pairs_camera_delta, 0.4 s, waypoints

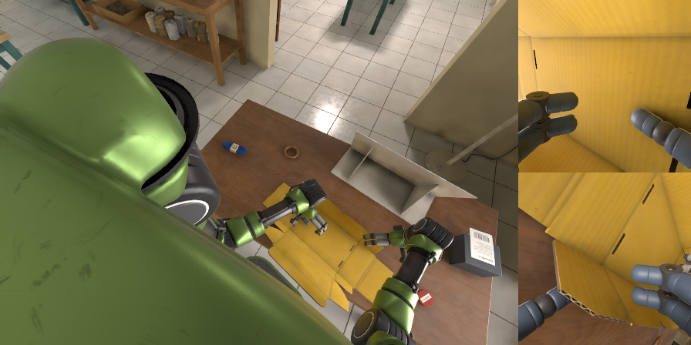R 422 268 838, -63 31 71, -78 -26 -58, 47, tips 0 -33 130, 12 31 131, -12 31 131. L 220 224 878, 38 78 50, -54 -25 80, 47, tips 0 33 130, 12 -31 131, -12 -32 130. Base. Camera 1680, 0 -48 -87

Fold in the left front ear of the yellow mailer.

R: position x=-50 y=+17 z=-32 rotation rx=-1.0 ry=+8.7 rz=+17.6 grip=+1 thumb thumb_x=+0 thumb_y=+1 thumb_z=+0 index index_x=+0 index_y=+0 index_z=+0 middle middle_x=+0 middle_y=+0 middle_z=+0 | L: position x=+0 y=+4 z=+7 rotation rx=-0.6 ry=+0.4 rz=+0.0 grip=+12 thumb thumb_x=+0 thumb_y=+18 thumb_z=+2 index index_x=+0 index_y=+0 index_z=+0 middle middle_x=+0 middle_y=+0 middle_z=+0 | base forward=+0 left=+0 turn_left=+0.0
